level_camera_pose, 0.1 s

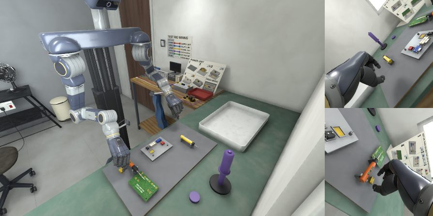R -208 579 443, -20 94 -29, 78 -3 -62, 18, tips 15 24 124, 14 70 126, 7 43 74, -10 40 66, -21 39 59. L 72 514 747, 25 92 -29, -34 36 87, 15, tips 15 -26 124, 15 -68 126, 6 -44 74, -10 -40 66, -21 -39 59. Base. Camera 631, -1 52 86, 100 2 0
R448645361480594471578497438018t500500500i500500500m500500500r500500500l500500500 L518629437525592471466536587015t500500500i500500500m500500500r500500500l500500500 B500500500

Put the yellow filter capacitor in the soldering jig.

R448648361481594471578497438018 Li500501500m500500499
